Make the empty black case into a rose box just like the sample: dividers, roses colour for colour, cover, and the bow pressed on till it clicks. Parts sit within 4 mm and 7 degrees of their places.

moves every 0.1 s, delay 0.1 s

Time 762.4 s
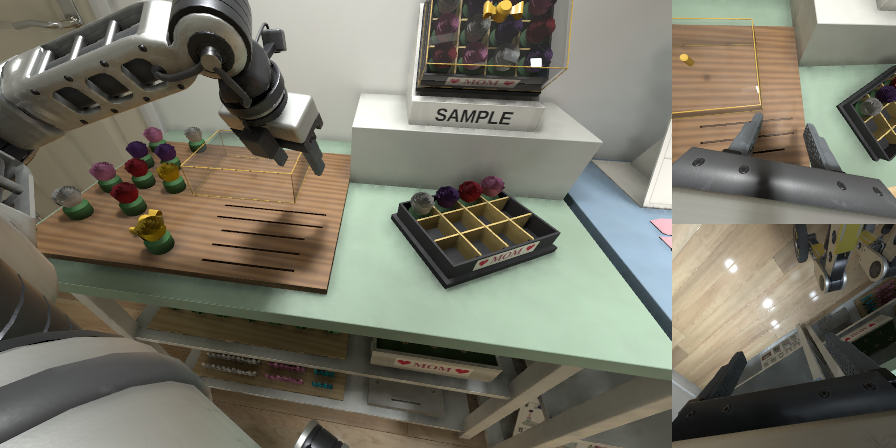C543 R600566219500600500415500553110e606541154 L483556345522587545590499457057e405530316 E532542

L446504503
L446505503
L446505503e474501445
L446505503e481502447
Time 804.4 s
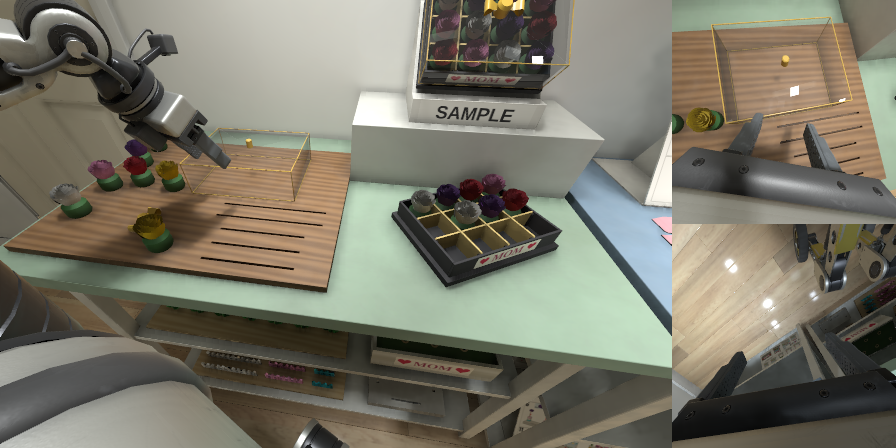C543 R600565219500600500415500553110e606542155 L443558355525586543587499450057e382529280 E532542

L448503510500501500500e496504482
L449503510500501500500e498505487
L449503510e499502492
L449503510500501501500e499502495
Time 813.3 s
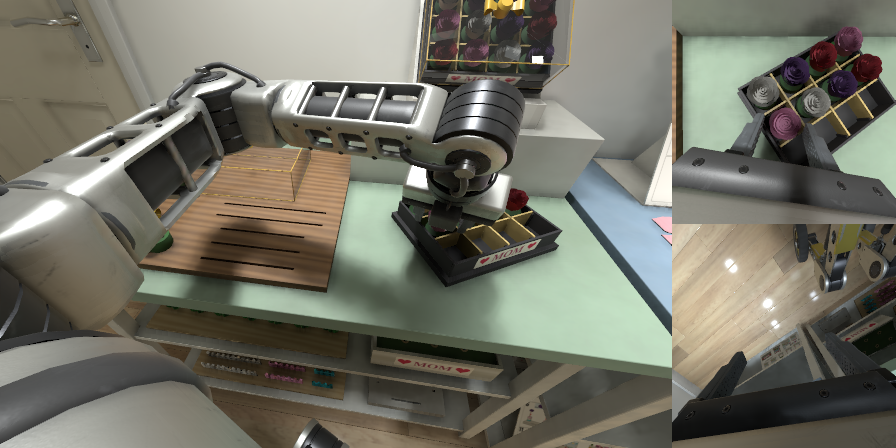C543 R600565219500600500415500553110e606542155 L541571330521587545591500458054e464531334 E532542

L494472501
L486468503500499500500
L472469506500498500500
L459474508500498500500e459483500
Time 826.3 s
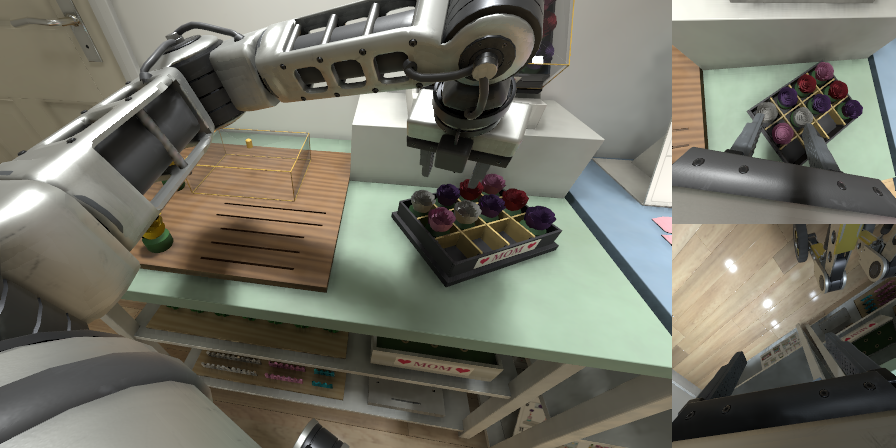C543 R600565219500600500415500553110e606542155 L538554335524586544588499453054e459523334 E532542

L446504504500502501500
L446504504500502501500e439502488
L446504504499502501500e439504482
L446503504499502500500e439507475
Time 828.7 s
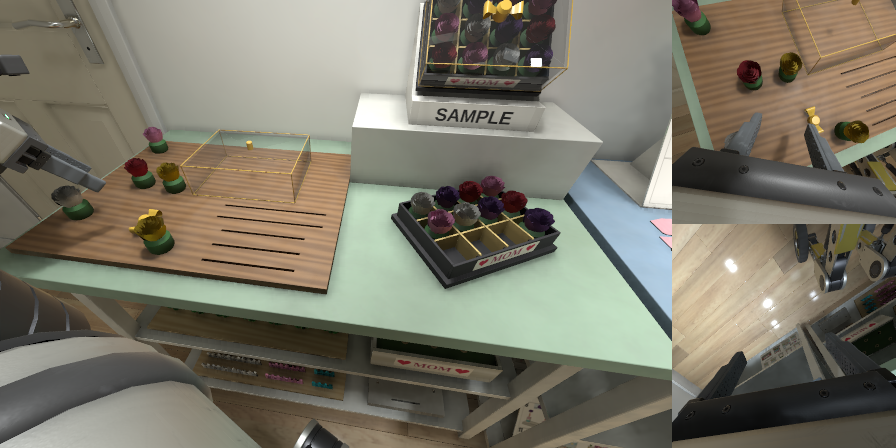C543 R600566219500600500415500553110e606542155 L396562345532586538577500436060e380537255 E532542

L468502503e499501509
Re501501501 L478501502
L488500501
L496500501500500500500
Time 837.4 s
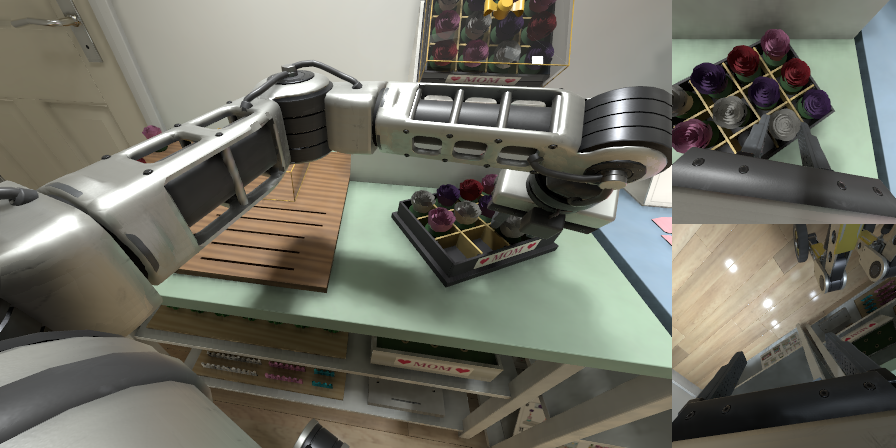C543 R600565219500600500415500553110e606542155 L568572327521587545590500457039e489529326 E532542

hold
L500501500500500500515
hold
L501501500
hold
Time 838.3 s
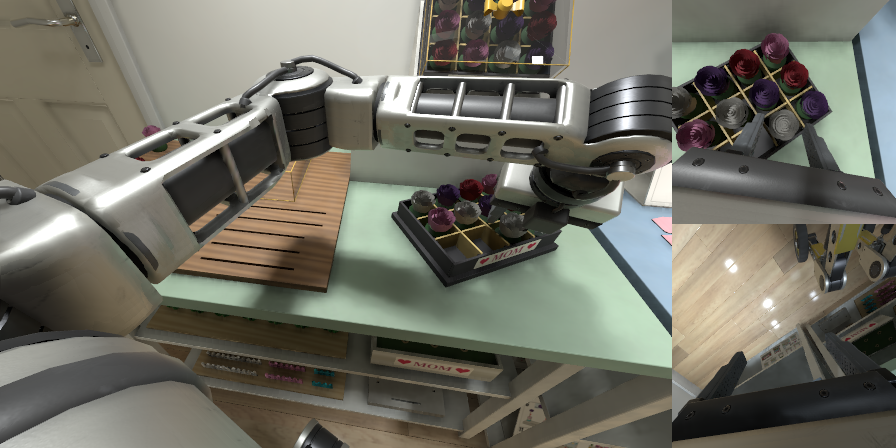C543 R600565219500600500415500553110e606542155 L568569327521587545590500457054e489528326 E532542

L485463507
L473466512500498500500
L463474517500496500500
L456483520500495500500
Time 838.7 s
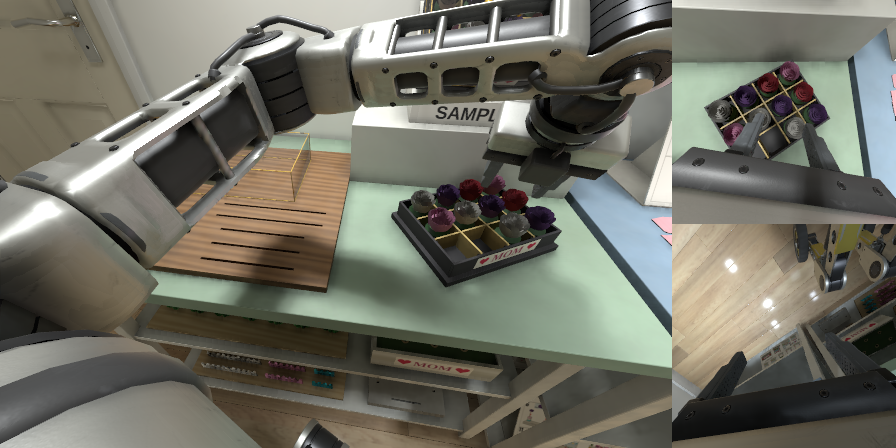C543 R600565219500600500415500553110e606542155 L559554331520587546592500460054e483521328 E532542

L453490522500495500500
L452494523500494501500e455491508
L452497522500494501500e452490505
L451498522500494500500
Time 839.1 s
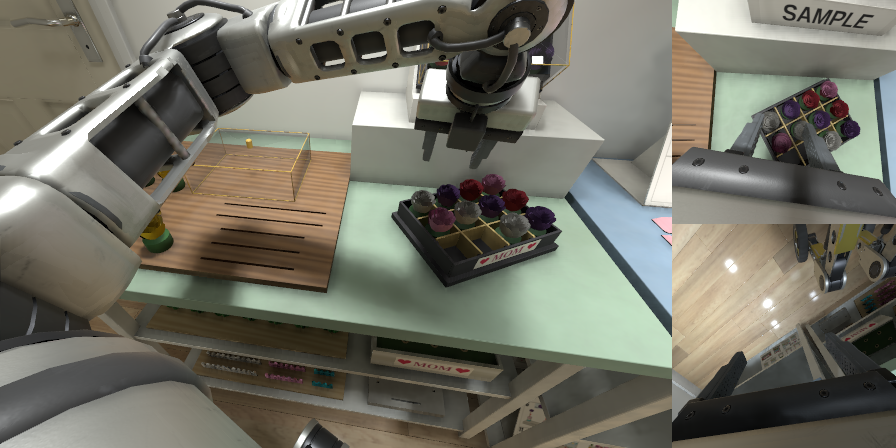C543 R600565219500600500415500553110e606542155 L539549341516586548595500468054e465518333 E532542

L451500523499494500500
L452501522499495501500
L452501522500495501500
L452502522500494500500
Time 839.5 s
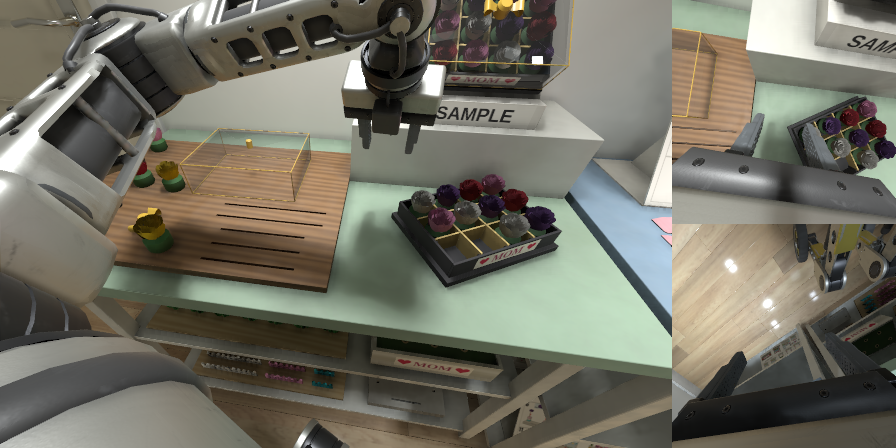C543 R600565219500600500415500553110e606542155 L517549350513587548597500475054e444519333 E532542

L452503522500494500500
L452503522500494501500
L451503523500494501503
L451504523500494500500
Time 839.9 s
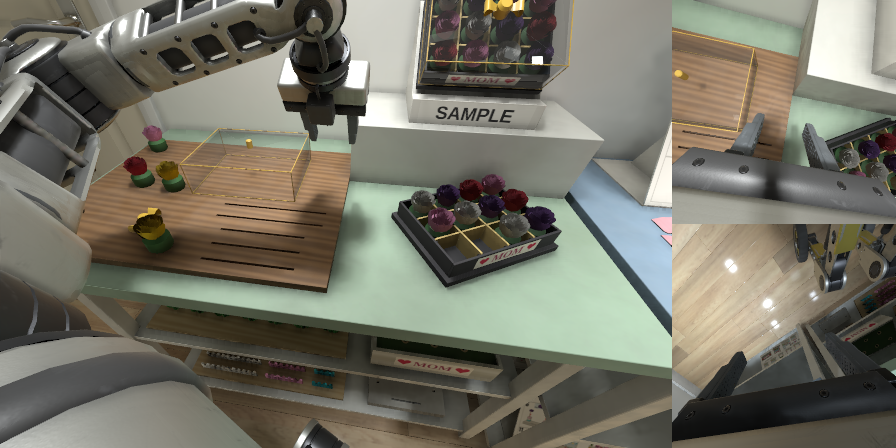C543 R600565219500600500415500553110e606542155 L496550360508587549599500484054e425523328 E532542

L452505522500494500500
L452505522500495500500
L452505522501495500500
L452505522501494500500
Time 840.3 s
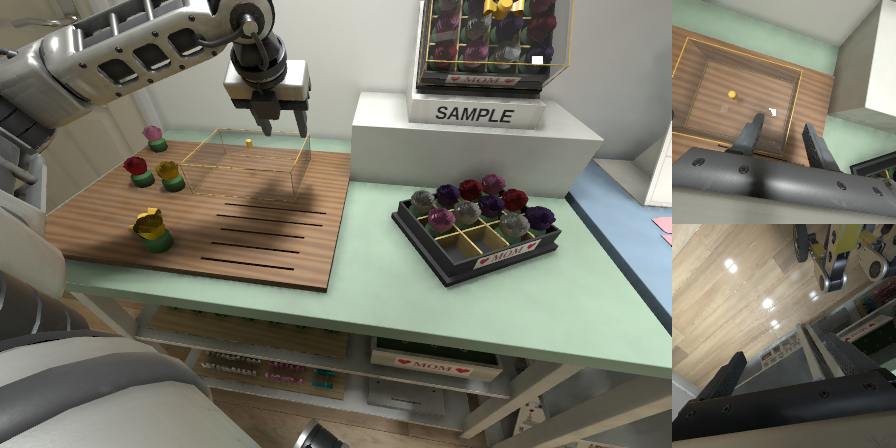C543 R600565219500600500415500553110e606542155 L474553370504587549600500492057e409527319 E532542

L452505522500494501500
L452505522500494501500
L451505522500494500500
L451505522500494500500
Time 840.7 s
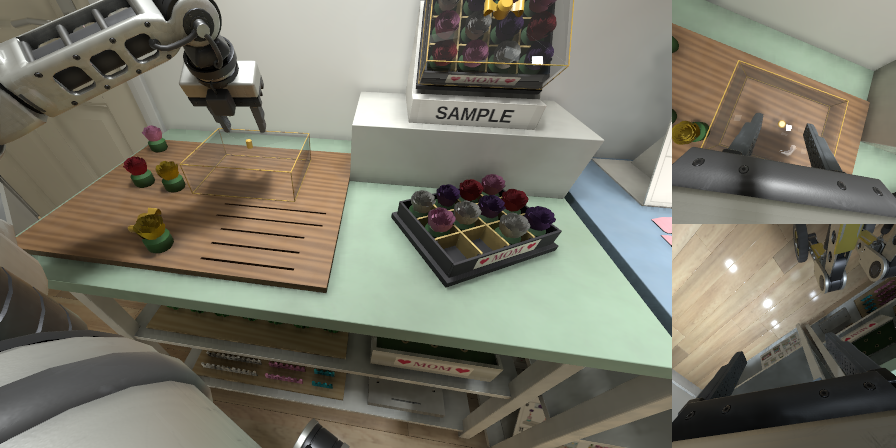C543 R600565219500600500415500553110e606542155 L453555380499587550600500501057e400529311 E532542

L452505522500495500500
L452505522501495500500
L452505522501494500500
L452505522500494500500
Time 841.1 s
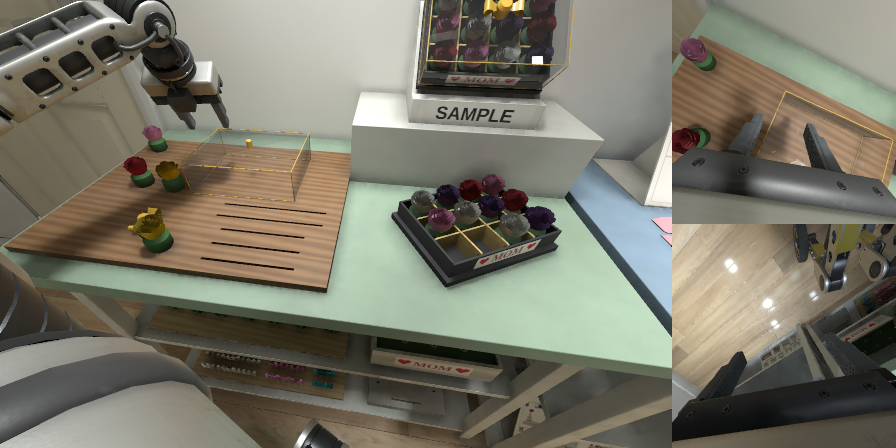C543 R600565219500600500415500553110e606542155 L431557389496587550600500509057e395530305 E532542

L452505522500494500500
L452505522501494501500
L452505522501495501503
L452505522500496500500
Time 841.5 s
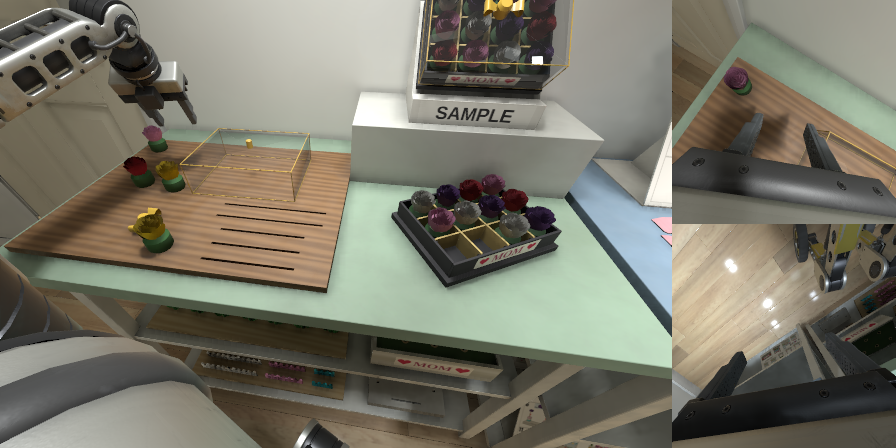C543 R600565219500600500415500553110e606542155 L410559399491587549598500518057e394530305 E532542

L455505521500497500500
L462504518
Re501500500 L470503515e510495512
L480501511
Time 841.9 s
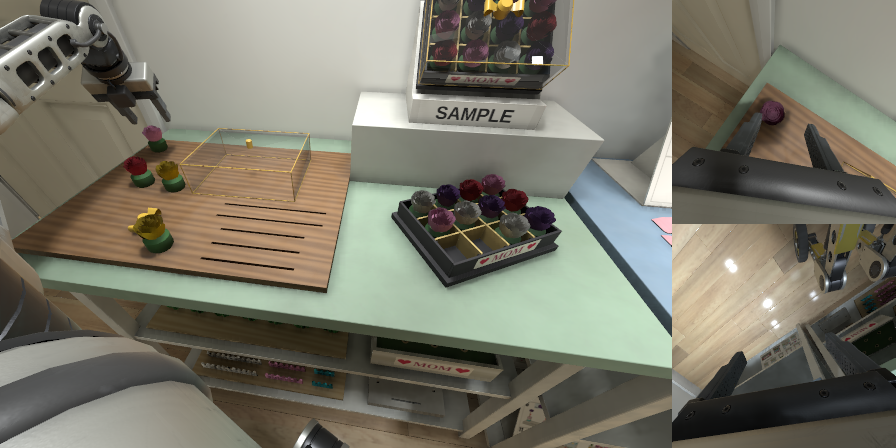C543 R600565219500600500415500553110e606542155 L391562407490587548598500521060e398530309 E532542

L488499507
hold
hold
hold
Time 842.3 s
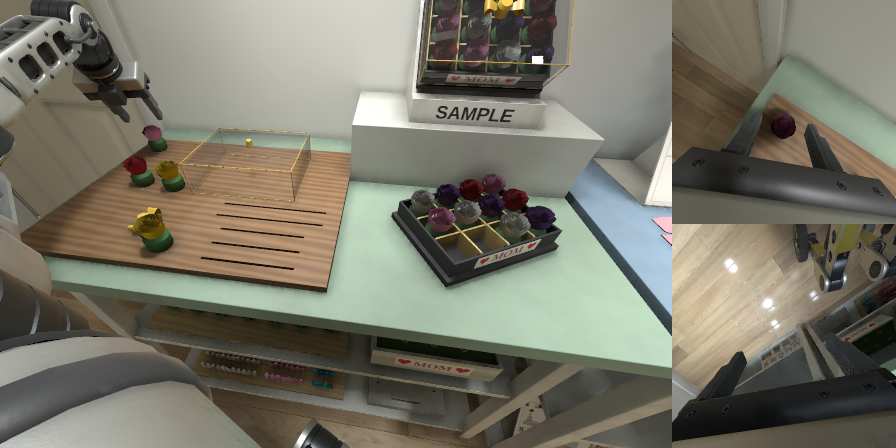C543 R600565219500600500415500553110e606542155 L386562409490587549598500521060e401528312 E532542

L500500500500499500500
hold
hold
L501504500500497500500
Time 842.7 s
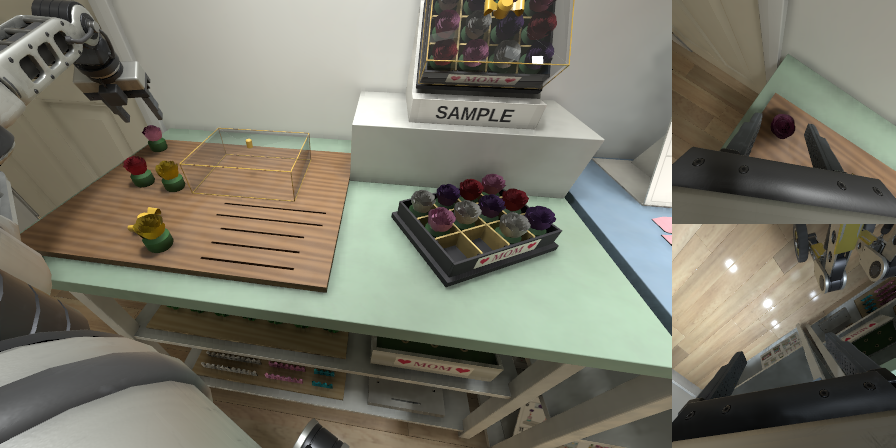C543 R600565219500600500415500553110e606542155 L386562409489587549598500522060e401528312 E532542

L502508499500493500500
L501512499500489500500
L501513500500486500500
L501513500500487500500
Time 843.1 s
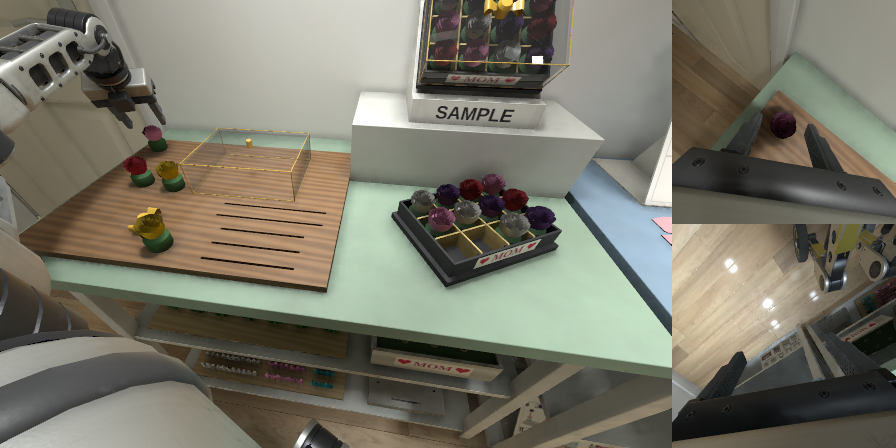C543 R600565219500600500415500553110e606542155 L387566409483587547594500534060e401529312 E532542

L500511500500490500500
L499511500500494500500
L500510500
L500506499
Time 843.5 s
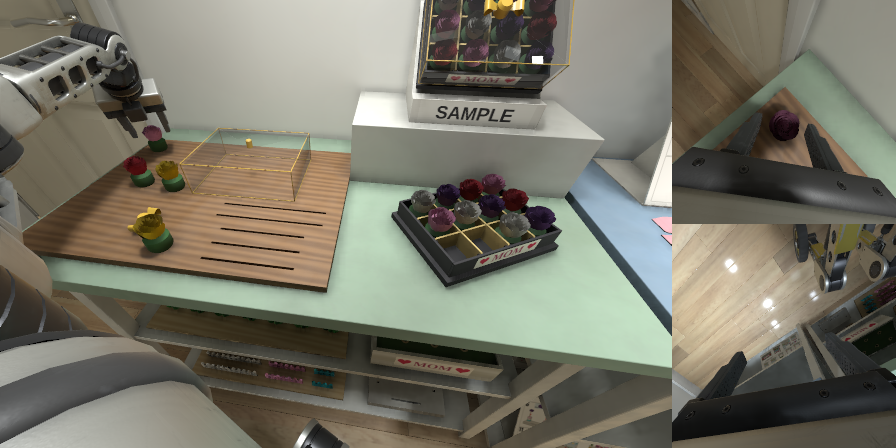C543 R600565219500600500415500553110e606542155 L387571409477587544589500546060e402530313 E532542

hold
L500500500
L500500500500500500460
L500500500500500500460
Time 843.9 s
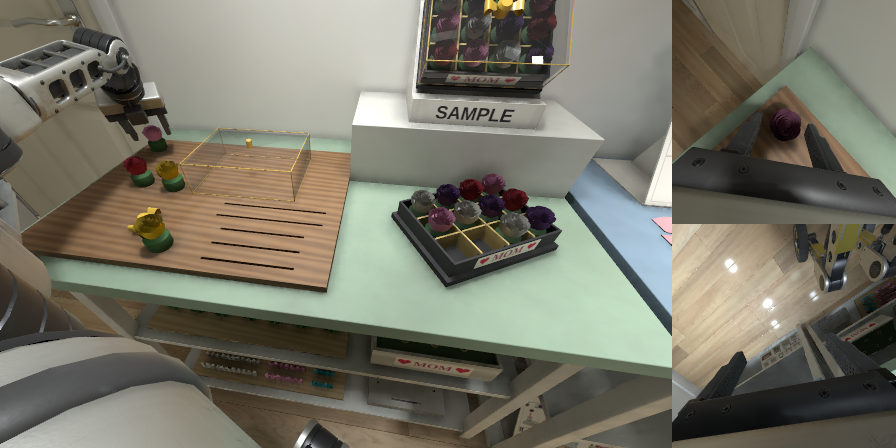C543 R600565219500600500415500553110e606542155 L387572409477587544589500546060e402530313 E532542

L500500500500500500460
L500500500500500500490
L500500500500500500490
L500500500500500500490
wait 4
L500491500
L501482499
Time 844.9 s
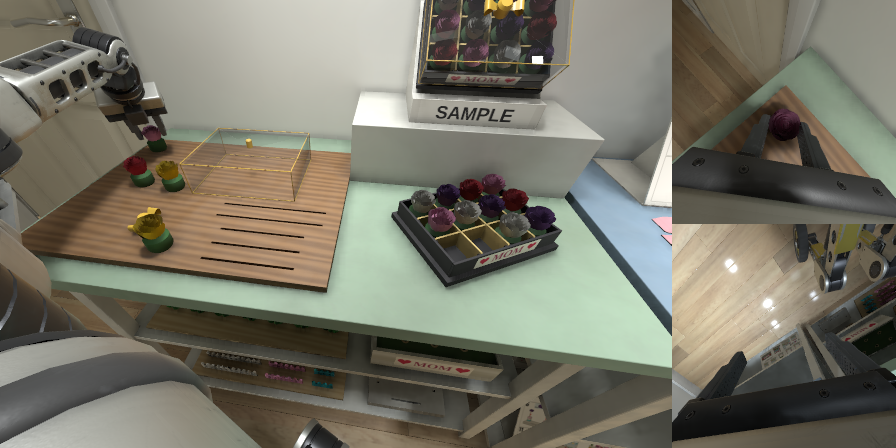C543 R600565219500600500415500553110e606542155 L387572409477587544589500546039e402530313 E532542

L506476497
L512474494
L524474488500502500500
L536476482500504500500
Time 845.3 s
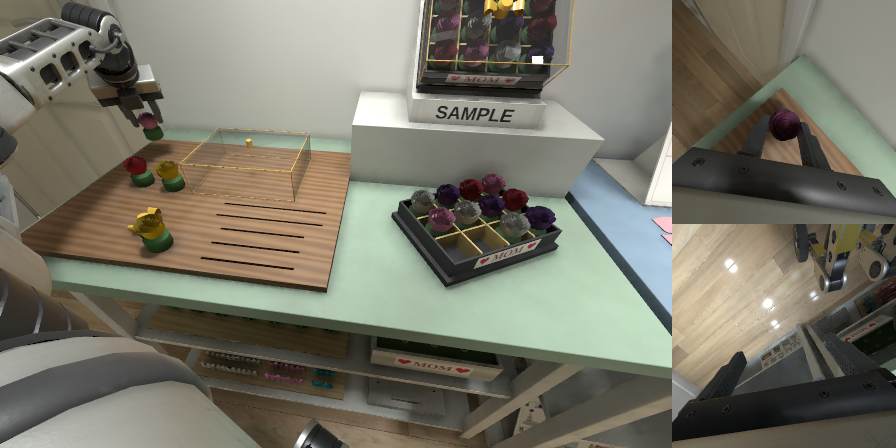C543 R600565219500600500415500553110e606542155 L389562408477587545589500546039e401528312 E532542

L542478478500506500500
L545481477499507500500
L546483477499508500500
L547486476499509500500
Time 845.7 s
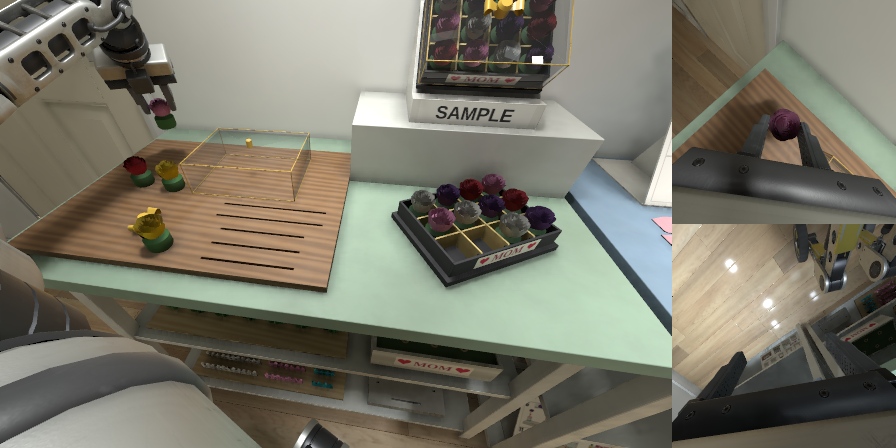C543 R600565219500600500415500553110e606541155 L407552399480586547592500538039e397528308 E532542

L548489476499509499500
L548492476499508499500
L549495476499508500500
L549497475500509500500
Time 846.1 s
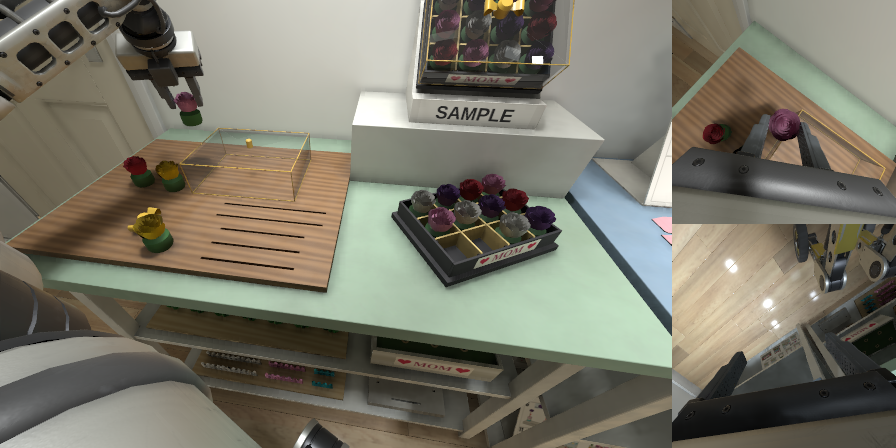C543 R600565219500600500415500553110e606541155 L427547388487586548596500526039e397528308 E532542

L550498475500509499500
L550499475499509499500
L549501476499509500500e513494512
L549502476499508500500e514491513
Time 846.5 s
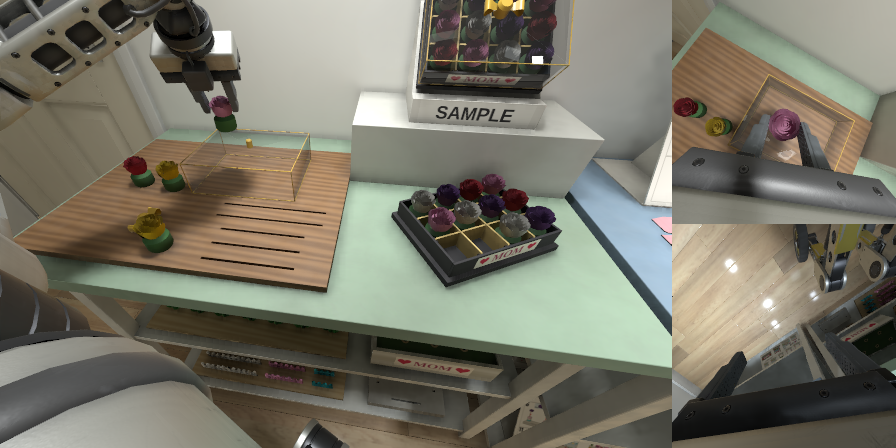C543 R600565219500600500415500553110e606541155 L449545378493586550599500514039e400527311 E532542

L549503475500508500500e515493514
L549504475500509500500
L548505476499509500500
L548505476499508499500
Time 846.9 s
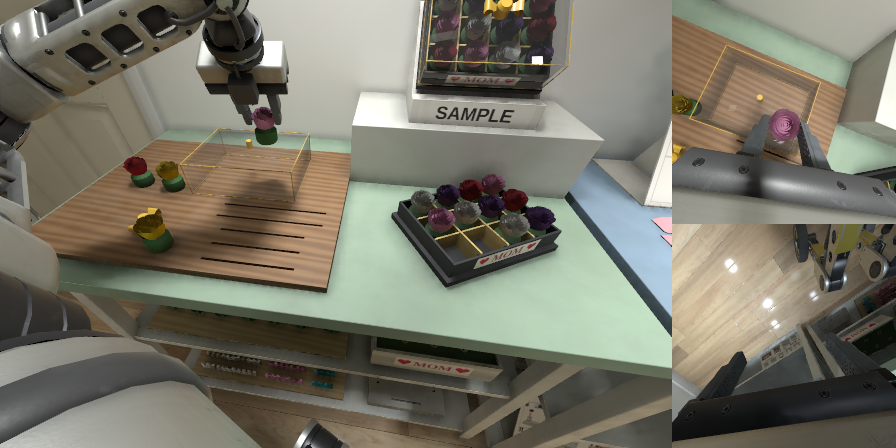C543 R600565219500600500415500553110e606542155 L471547367499586551600501501039e407525317 E532542

L548504475500508499500
L548504475500509500500
L548504476500509500500
L548504476500508500500e538492515
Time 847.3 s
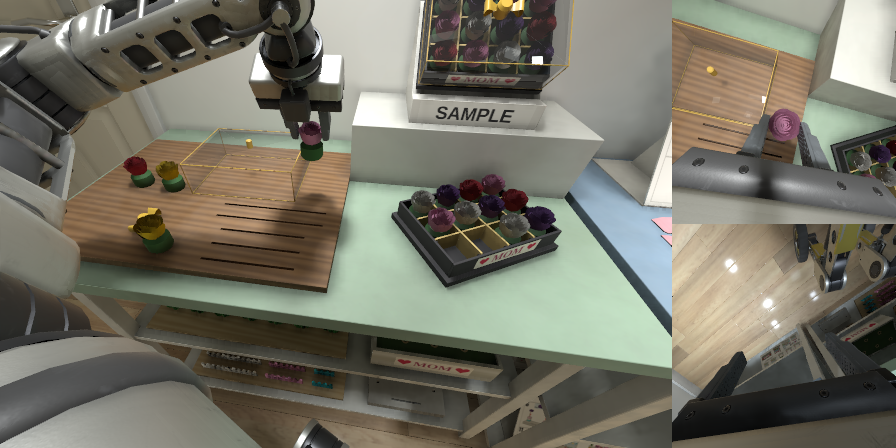C543 R600565219500600500415500553110e606542155 L492549356506586550599500488039e420523326 E532542

L548504476500508500500
L548504476500509499500
L548505475499509499500
L548504475499508500500
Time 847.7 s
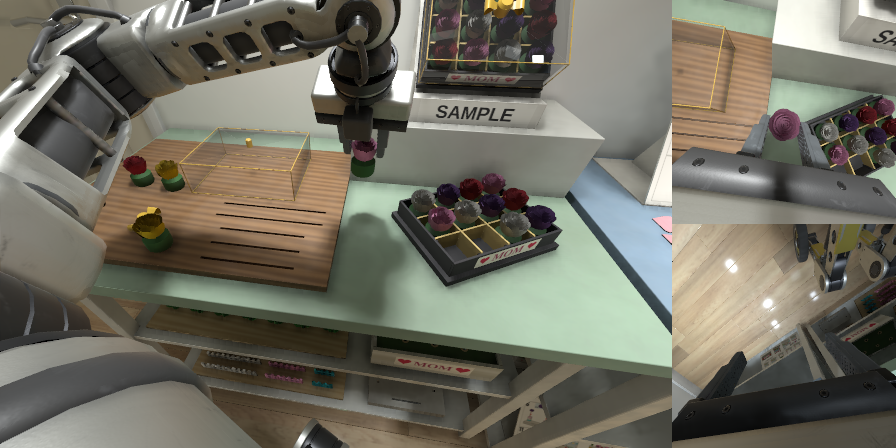C543 R600564219500600500415500553110e606541155 L513550345512586549597501475039e438519332 E532542

L548504476500508500500
L548505476501508499500
L548505475500507499500
L547504476500506500500e545494493
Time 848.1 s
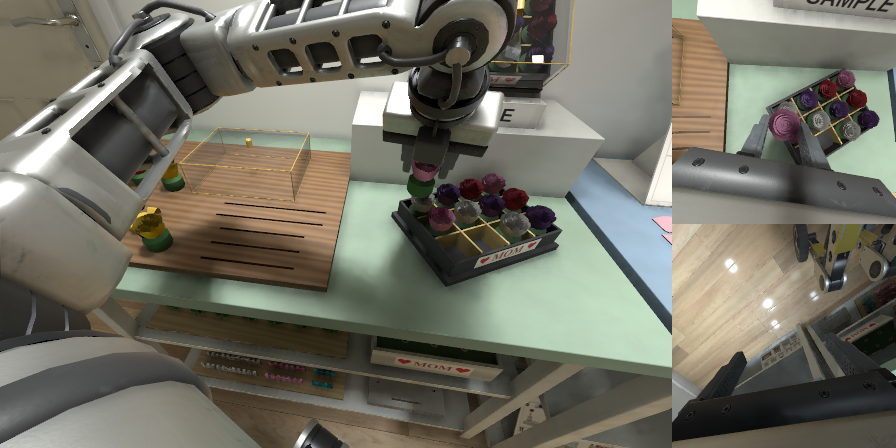C543 R600564219500600500415500553110e606541155 L535552335518587547593500464039e458518333 E532542

L541503479500504500500
L534502482
L524502488
L515502493
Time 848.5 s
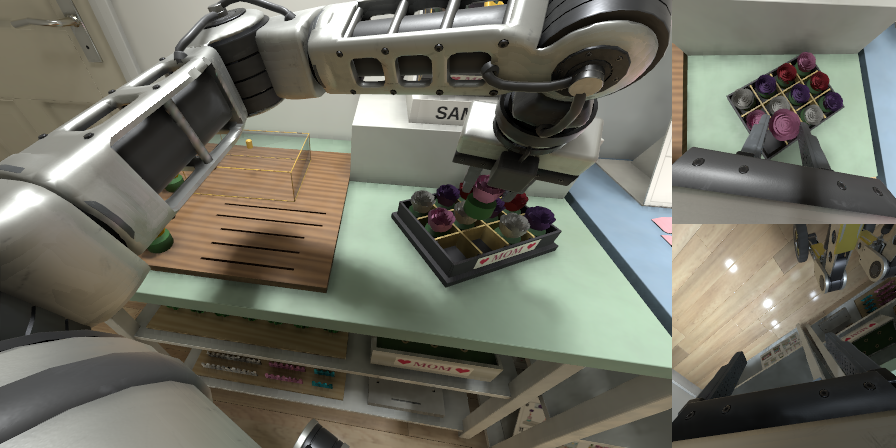C543 R600565219500600500415500553110e606542155 L553554325520587545591501458039e477517330 E532542

L507501496
hold
hold
hold
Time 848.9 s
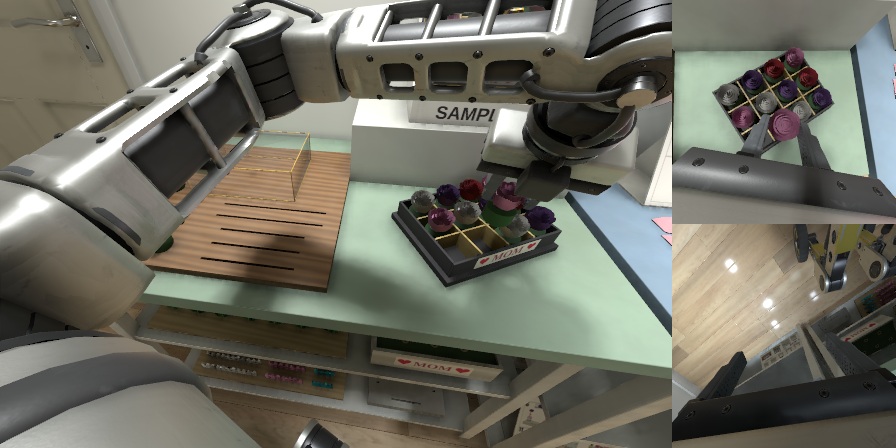C543 R600565219500600500415500553110e606542155 L557555323521587545591500458039e481517328 E532542

hold
L500509500500501500500
L501518499
L501522499
L500521499
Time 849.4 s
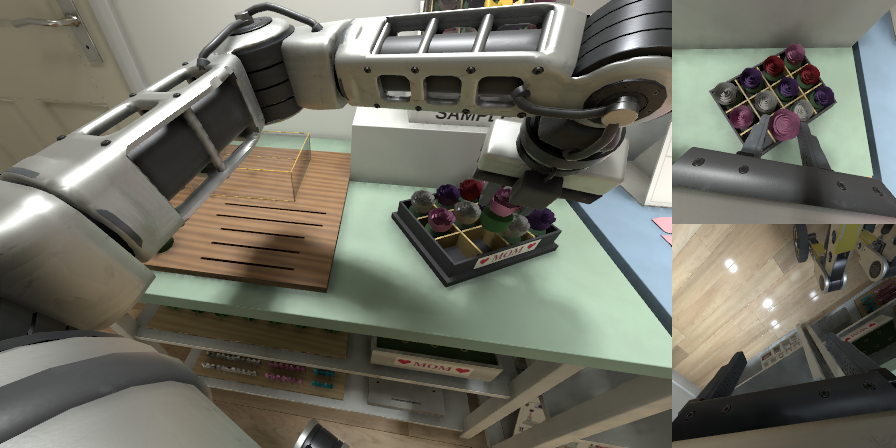C543 R600565219500600500415500553110e606542155 L557558323521587545591500458039e481519329 E532542

L499518500
L500515500
L500513500
L500513500
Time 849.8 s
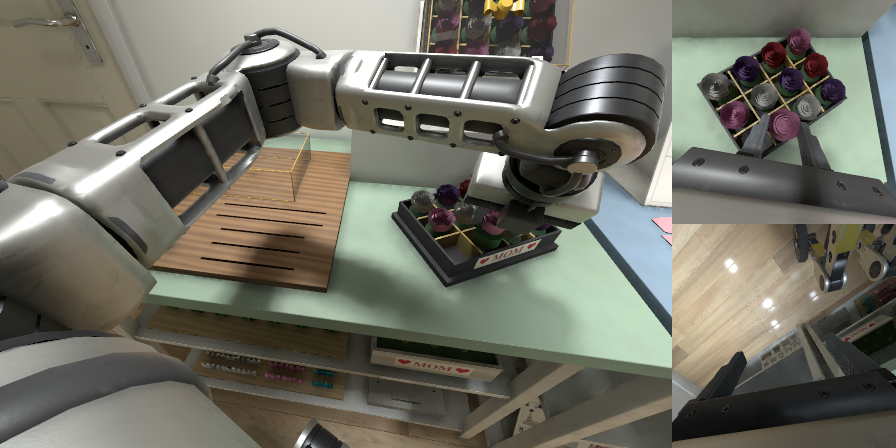C543 R600565219500600500415500553110e606542155 L557567323521587545591500458039e481523329 E532542

L500512500
L500511500
hold
hold
